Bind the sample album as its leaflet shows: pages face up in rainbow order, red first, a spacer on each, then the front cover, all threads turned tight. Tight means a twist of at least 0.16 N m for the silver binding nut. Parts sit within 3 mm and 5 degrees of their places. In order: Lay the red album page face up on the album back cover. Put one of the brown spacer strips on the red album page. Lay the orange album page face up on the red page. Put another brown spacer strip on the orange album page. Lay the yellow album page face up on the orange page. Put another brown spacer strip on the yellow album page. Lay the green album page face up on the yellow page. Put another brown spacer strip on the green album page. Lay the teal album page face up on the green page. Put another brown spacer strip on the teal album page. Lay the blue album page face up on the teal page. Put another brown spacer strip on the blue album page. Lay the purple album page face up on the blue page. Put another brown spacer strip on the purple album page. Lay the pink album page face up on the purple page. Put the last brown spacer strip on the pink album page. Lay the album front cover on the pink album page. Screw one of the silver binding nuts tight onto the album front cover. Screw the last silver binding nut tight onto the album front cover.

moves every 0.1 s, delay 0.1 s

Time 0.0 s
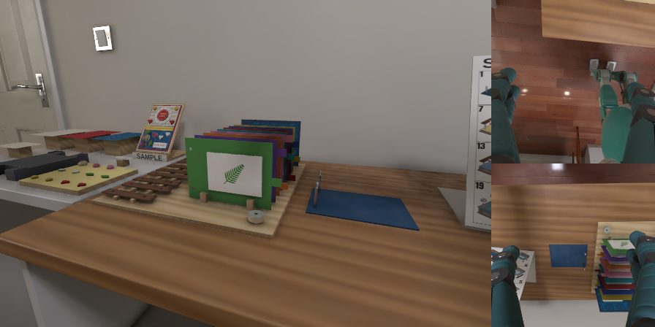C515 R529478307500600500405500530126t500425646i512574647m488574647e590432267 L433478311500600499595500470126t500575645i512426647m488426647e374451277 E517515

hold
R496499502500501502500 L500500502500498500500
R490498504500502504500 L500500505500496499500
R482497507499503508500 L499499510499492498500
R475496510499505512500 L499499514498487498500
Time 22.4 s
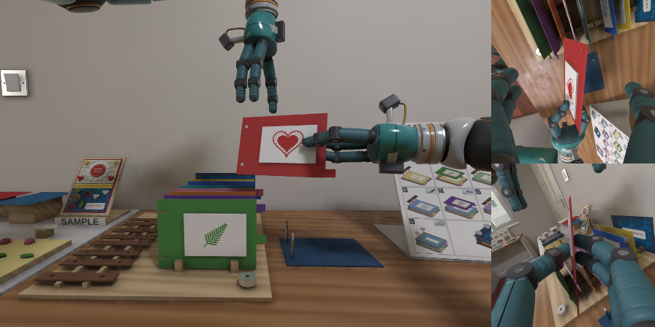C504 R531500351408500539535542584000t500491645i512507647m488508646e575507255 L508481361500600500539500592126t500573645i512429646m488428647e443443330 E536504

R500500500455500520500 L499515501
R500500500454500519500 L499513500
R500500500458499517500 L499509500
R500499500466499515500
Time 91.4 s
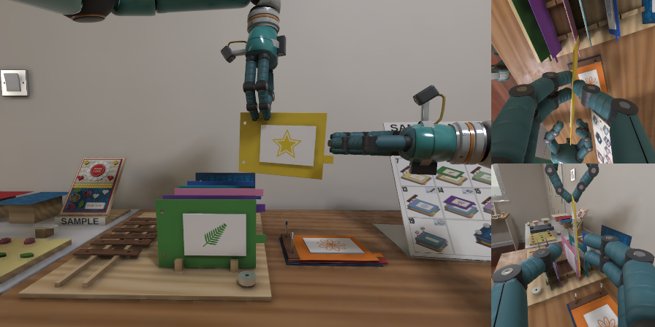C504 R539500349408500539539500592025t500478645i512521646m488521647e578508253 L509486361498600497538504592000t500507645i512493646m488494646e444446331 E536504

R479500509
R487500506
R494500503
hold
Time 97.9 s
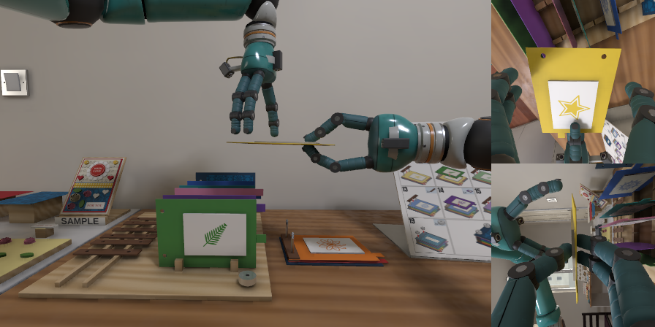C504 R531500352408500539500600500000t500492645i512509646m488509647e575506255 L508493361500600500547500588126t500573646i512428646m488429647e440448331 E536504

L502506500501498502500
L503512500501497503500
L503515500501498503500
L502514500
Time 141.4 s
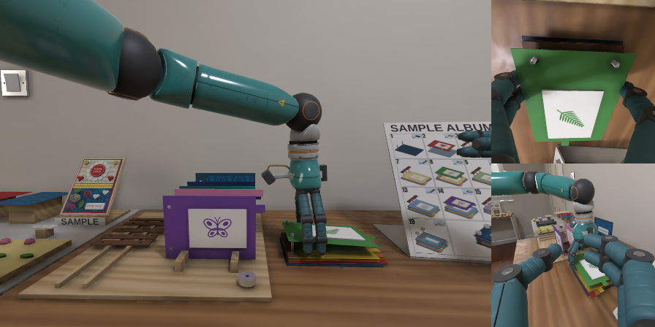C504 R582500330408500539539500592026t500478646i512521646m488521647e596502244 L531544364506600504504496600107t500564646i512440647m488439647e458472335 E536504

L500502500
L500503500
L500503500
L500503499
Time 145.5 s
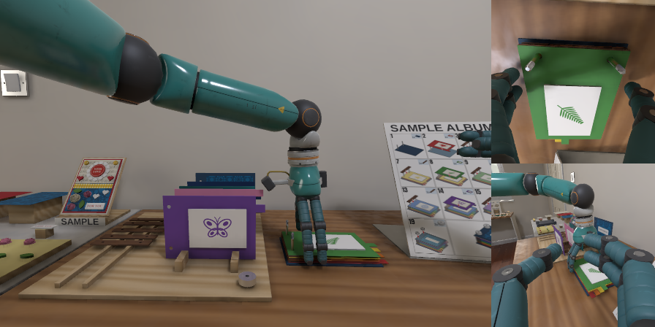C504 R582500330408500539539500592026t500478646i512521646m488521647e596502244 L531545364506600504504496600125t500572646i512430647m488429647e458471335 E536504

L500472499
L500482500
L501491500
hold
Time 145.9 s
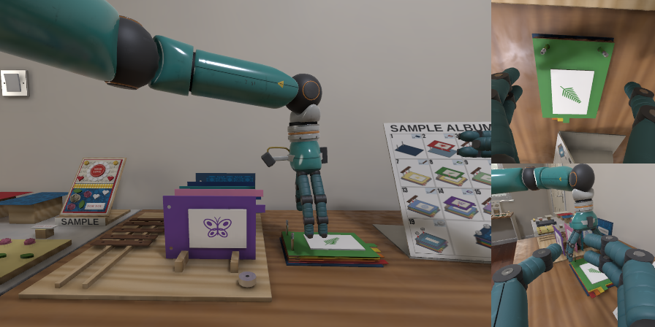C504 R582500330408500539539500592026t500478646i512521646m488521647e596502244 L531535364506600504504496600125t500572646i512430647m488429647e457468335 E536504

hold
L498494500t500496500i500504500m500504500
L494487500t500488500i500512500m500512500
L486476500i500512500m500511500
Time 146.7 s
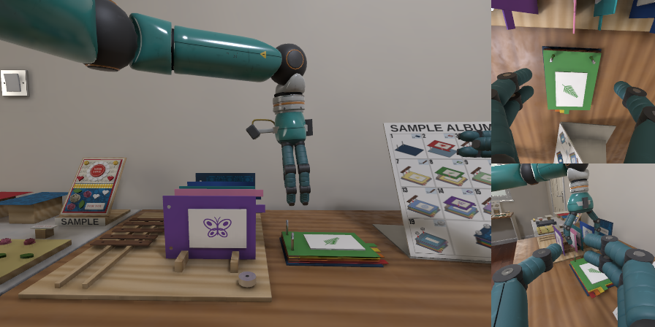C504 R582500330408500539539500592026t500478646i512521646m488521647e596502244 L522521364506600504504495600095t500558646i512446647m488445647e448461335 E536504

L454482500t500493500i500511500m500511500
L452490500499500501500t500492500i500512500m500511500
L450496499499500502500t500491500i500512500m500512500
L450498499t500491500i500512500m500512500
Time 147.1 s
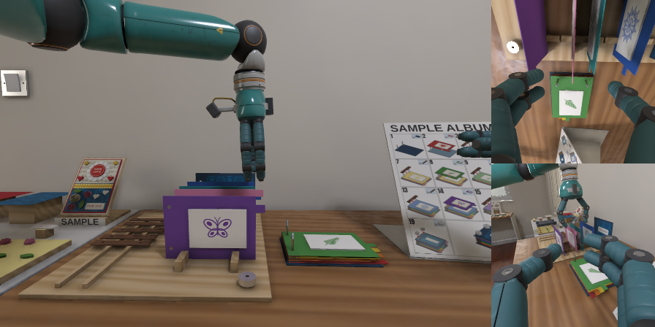C504 R582500330408500539539500592026t500478646i512521646m488521647e596502244 L502512363505600504504496600074t500550646i512460647m488459647e430455331 E536504

L450499500499500501500t500491500i500512500m500512500
L450500500t500492500i500512500m500513500
L450501500499500501500t500489499i500506499m500506499
L450504499t500488499i500505499m500506499
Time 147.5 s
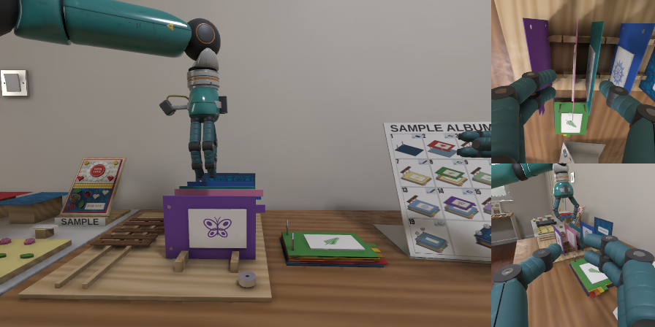C504 R582500330408500539539500592026t500478646i512521646m488521647e596502244 L480512363504600502504497600048t500539646i512474647m488473647e413454324 E536504

L451507499499500502500t500487500i500503500
L453513500t500498500i500502500m500502500
L455520500t500491497i500510498m500510498
L459528500499499501500t500497499i500501500m500500501
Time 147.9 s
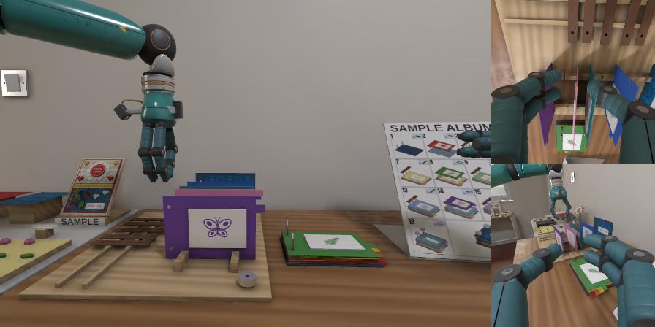C504 R582500330408500539539500592026t500478646i512521646m488521647e596502244 L459515363502600501504499600031t500527646i512479646m488479646e400452314 E536504

L464533500t500488497i500506498m500506498
L471537501500500502500t500500501i500496501m500497501
L478536501t500498500i500501500m500502500
L488528500t500503502i500496501m500496501
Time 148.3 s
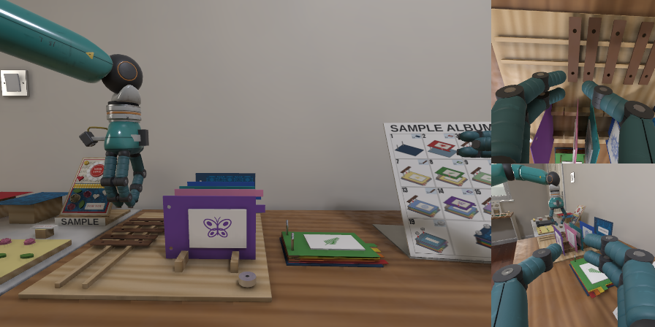C504 R582500330408500539539500592026t500478646i512521646m488521647e596502244 L443529362501600500503500600018t500519644i512484645m488483645e394451308 E536504

L495519500i500497501
L499509500
hold
hold
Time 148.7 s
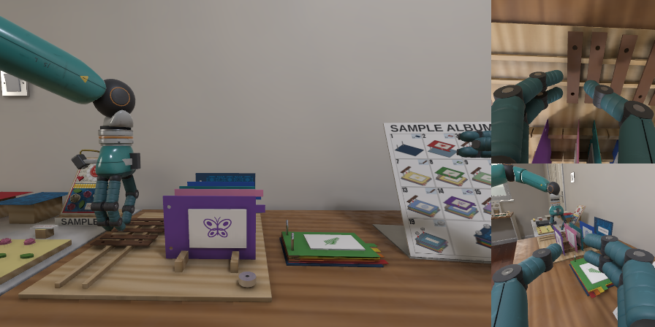C504 R582500330408500539539500592026t500478646i512521646m488521647e596502244 L439538362500600500503500600024t500522645i512480647m488480646e394452308 E536504

L500503497
L500507493500499500500
L499512490
L500516490
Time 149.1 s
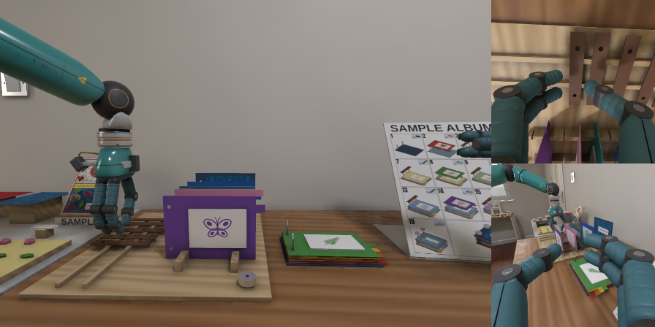C504 R582500330408500539539500592026t500478646i512521646m488521647e596502244 L439540361500600500503500600025t500522646i512480647m488479646e393452308 E536504

L500515494
L500512498
L500506498
L500502496
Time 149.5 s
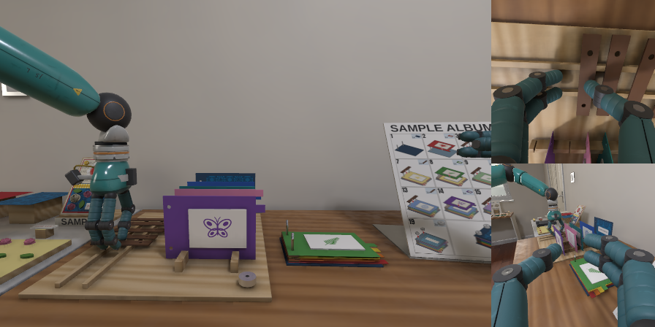C504 R582500330408500539539500592026t500478646i512521646m488521647e596502244 L439546358500600501502499600024t500521645i512480647m488479646e393453308 E536504

L500503494
L500502494
L499497496t500499500
L499491498
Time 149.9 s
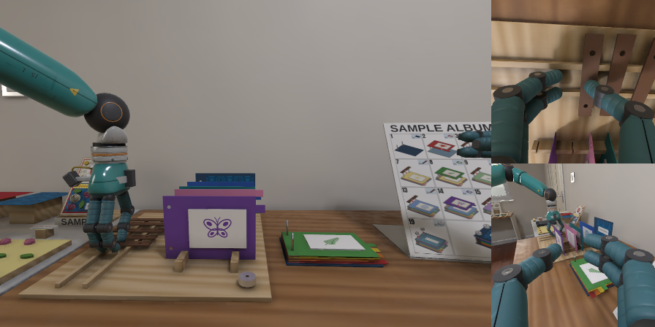C504 R582500330408500539539500592026t500478646i512521646m488521647e596502244 L439546356500600501503499600026t500522646i512480647m488479646e393452307 E536504

L500486500
L500486500
L500492500
hold
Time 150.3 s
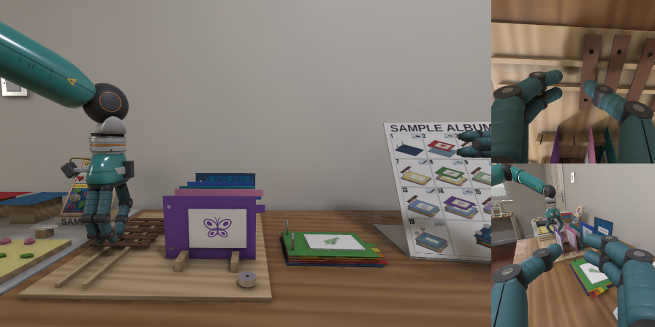C504 R582500330408500539539500592026t500478646i512521646m488521647e596502244 L439541356500600500502500600025t500522645i512480647m488479646e392451306 E536504

L500500500
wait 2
L500502503
L501505506
L501510509500499500500
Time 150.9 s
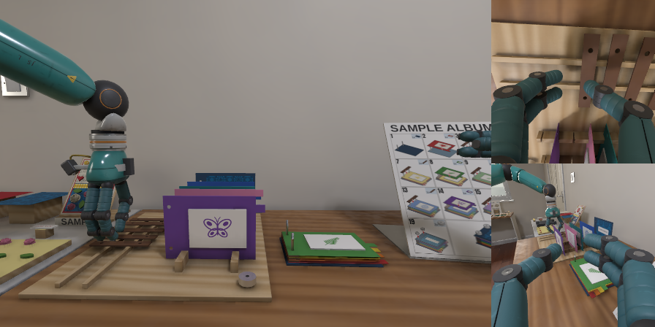C504 R582500330408500539539500592026t500478646i512521646m488521647e596502244 L439541357500600500502500600025t500521645i512480647m488479646e392451307 E536504

L501513510
L500512506
L500509502
L500505500
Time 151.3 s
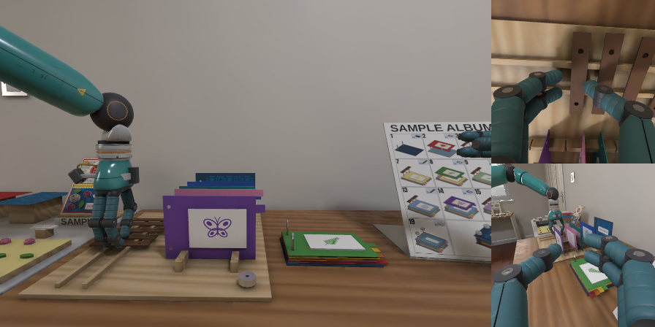C504 R582500330408500539539500592026t500478646i512521646m488521647e596502244 L439545360500600500502500600025t500521645i512480647m488479646e394453309 E536504

hold
hold
hold
hold
hold
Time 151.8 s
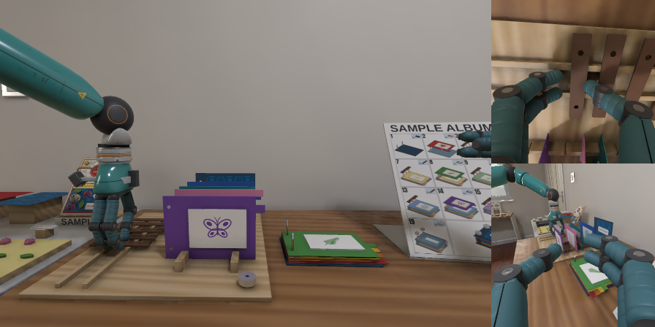C504 R582500330408500539539500592026t500478646i512521646m488521647e596502244 L439546360500600500502500600024t500521645i512480646m488480646e394454310 E536504

hold
Lm500500501
hold
Lt500498500i500502501m500502501
Lt500495500i500504500m500506500
Lt500495500i500505500m500506499
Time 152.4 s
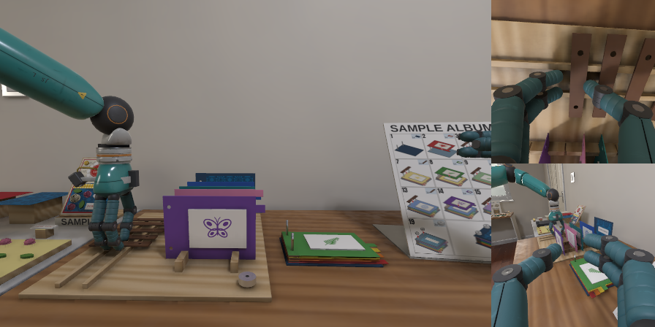C504 R582500330408500539539500592026t500478646i512521646m488521647e596502244 L439546360500600500502500600021t500520645i512481647m488481647e394454310 E536504

Lt500495500i500505500m500507499
Lt500495500i500505500m500506499
Lt500495500i500504500m500505500
Lt500499500i500505500m500502500
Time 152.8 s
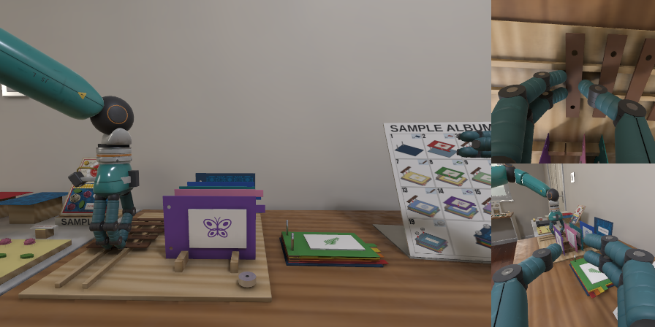C504 R582500330408500539539500592026t500478646i512521646m488521647e596502244 L439546360500600500502500600011t500514646i512485646m488487647e394454310 E536504

Lt500501500m500500499
Lt500497499i500501500m500503499
Lt500492497i500503498m500505498
hold
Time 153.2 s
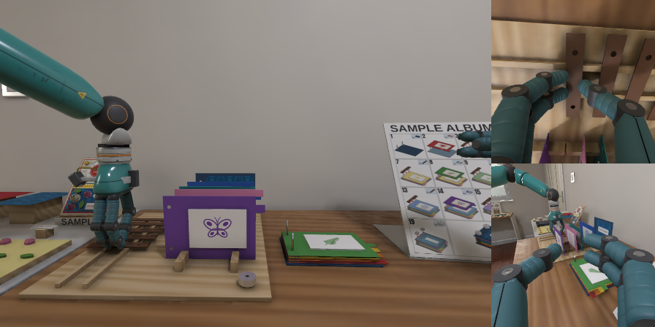C504 R582500330408500539539500592026t500478646i512521646m488521647e596502245 L439546360500600500502500600009t500514646i512487647m488488646e394454310 E536504

L500501501i500503499
L500500501m500505499
Lt500496499i500503500
L500499500t500495498i500503499m500505498
L500498500t500494498i500504499m500506498
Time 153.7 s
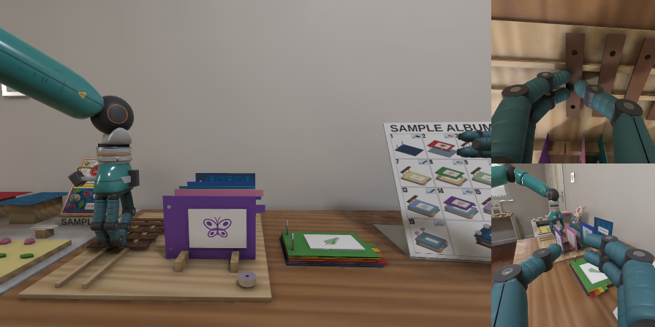C504 R582500330408500539539500592026t500478646i512521646m488521647e596502244 L439546360500600500502500600004t500510644i512489646m488489646e394454310 E536504

Lt500493497i500504498
L500492500500501500500t500492496i500505498m500507497
L500484500500502500500t500491496m500508497
L501472500500507500500i500506498
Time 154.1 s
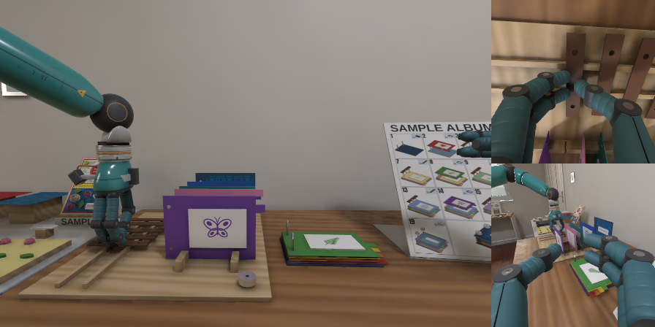C504 R582500330408500539539500592026t500478646i512521646m488521647e596502244 L439545360500600500502500600003t500510645i512489646m488489646e394453309 E536504

L502461499499513500500t500490495i500507497m500509496
L505456499499517500500
L509458500500519500500t500488494i500508496m500510495
L516463501500519501500
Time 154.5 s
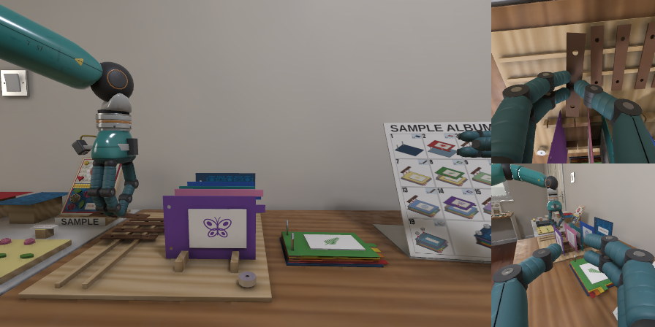C504 R582500330408500539539500592026t500478646i512521646m488521647e596502244 L441527360501600500523500597003t500510644i512489646m488490646e392450305 E536504

L522469501500519501500t500487493i500509496m500512495
L529476501500519500500
L535482502500518500500t500485492i500511495m500513494
L541489503499518500500
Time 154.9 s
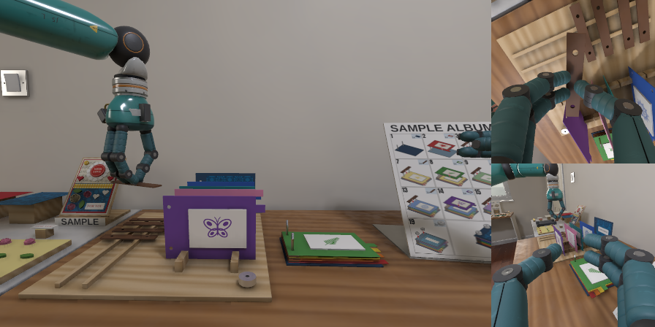C504 R582500330408500539539500592026t500478646i512521646m488521647e596502244 L452514360500600500550500587003t500510644i512489645m488490646e397451311 E536504

L547494503499519500500t500483491i500512495m500514494
L551498503500519500500e533509527
L553499503501519500500t500482490i500513494m500515493e537507526
L553500504500518500500e540507524
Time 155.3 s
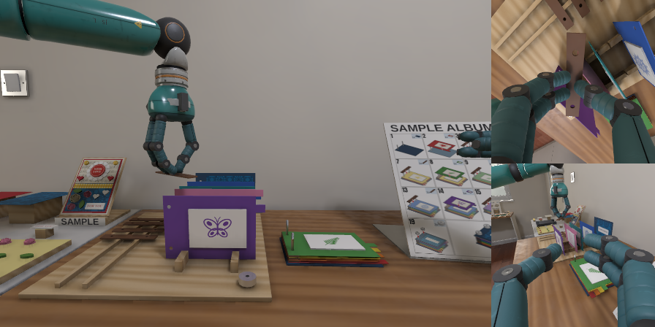C504 R582500330408500539539500592026t500478646i512521646m488521647e596502244 L470511362500600500570500571003t500510644i512489646m488489646e407455320 E536504

L553501504500518499500
L553502503500519500500
L552502503500519500500
L547507503500518500500
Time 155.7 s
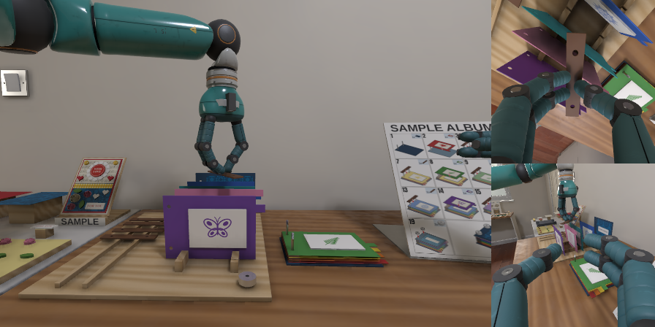C504 R582500330408500539539500592026t500478646i512521646m488521647e596502244 L496512363500600499589501545003t500510644i512489646m488489646e431459332 E536504

L541512503501518499500
L533520502501519499500
L526527502500519500500
L518534501500518500500
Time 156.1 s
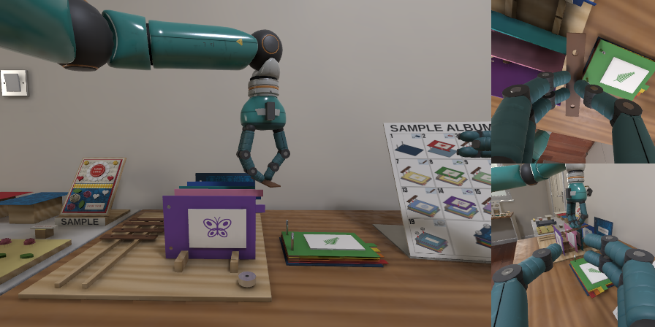C504 R582500330408500539539500592026t500478646i512521646m488521647e596502244 L511517365500600500598500522003t500510644i512489646m488489646e442462335 E536504

L512538501501517499500
L505532501501512499500
L501523500500506500500
L500512500500503500500
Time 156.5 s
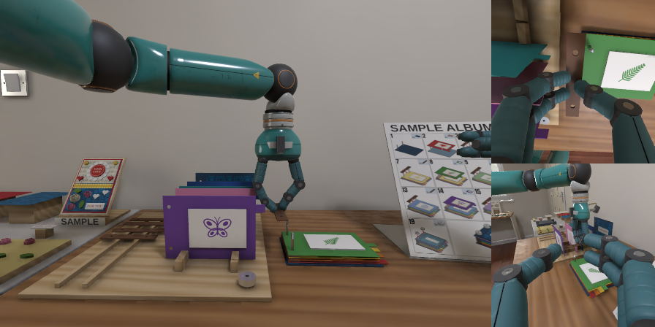C504 R582500330408500539539500592026t500478646i512521646m488521647e596502244 L517532365500600500600500497003t500510644i512489646m488489646e448471335 E536504

hold
L500500500
hold
hold
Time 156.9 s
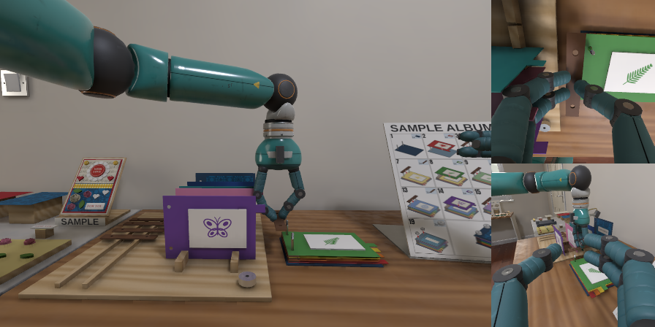C504 R582500330408500539539500592026t500478646i512521646m488521647e596502244 L517535365500600500600500495003t500510644i512489646m488489646e448471336 E536504

L505501499
L510502499
L513504498
L513505498500500501500
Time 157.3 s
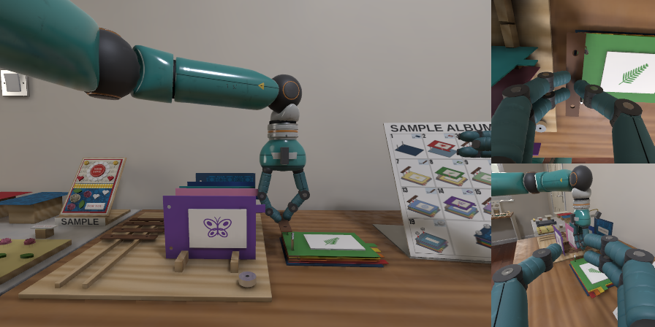C504 R582500330408500539539500592026t500478646i512521646m488521647e596502244 L520535365500600500600500495003t500510644i512489646m488489646e450472336 E536504

L509506499
L503505500
L500506500
L499506500
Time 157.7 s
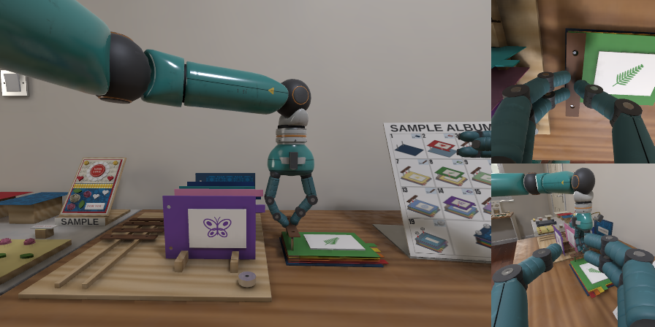C504 R582500330408500539539500592026t500478646i512521646m488521647e596502244 L523538364499600500600501495003t500510644i512489646m488489646e454473336 E536504

L500505500
L500505500
L500505500
L500504500
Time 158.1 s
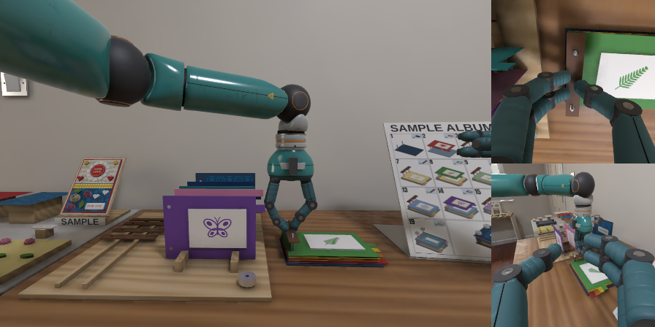C504 R582500330408500539539500592026t500478646i512521646m488521647e596502244 L523540364499600500600501495003t500510644i512489646m488489646e454474336 E536504

L500503500
hold
L500500500
hold
L500500500
L500505500
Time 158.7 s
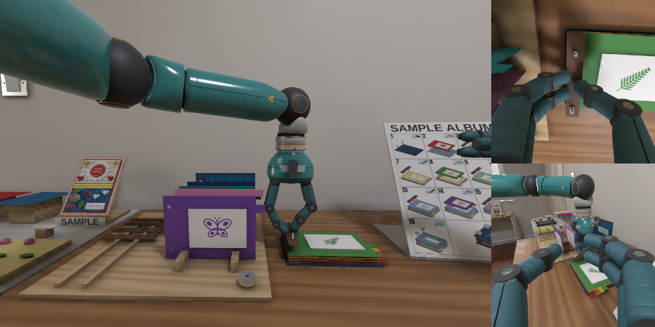C504 R582500330408500539539500592026t500478646i512521646m488521647e596502244 L523541364499600500600501495003t500510644i512489646m488489646e454475336 E536504

L500510500
L500511500
L500509500
hold
